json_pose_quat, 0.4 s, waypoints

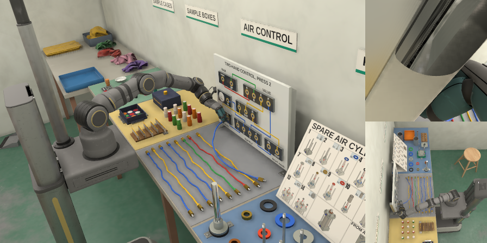R 628 -13 84, 20 -36 -91, -11 -93 34, 9, tips 12 28 104, 17 50 105, 4 50 104. Base. Camera -108 -1256 881, 35 81 -48, 88 -45 -12
{"arm": {"position": [0.628, -0.013, 0.084], "rotation": [0.180, 0.977, -0.036, 0.111], "gripper": 0.009, "thumb": [0.012, 0.028, 0.104], "index": [0.017, 0.050, 0.105], "middle": [0.004, 0.050, 0.104]}, "base": [0.000, 0.000, 0.000]}

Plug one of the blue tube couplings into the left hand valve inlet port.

{"arm": {"position": [0.629, -0.012, 0.088], "rotation": [0.179, 0.977, -0.035, 0.112], "gripper": 0.000, "thumb": [0.016, 0.037, 0.101], "index": [0.017, 0.045, 0.104], "middle": [0.004, 0.047, 0.103]}}
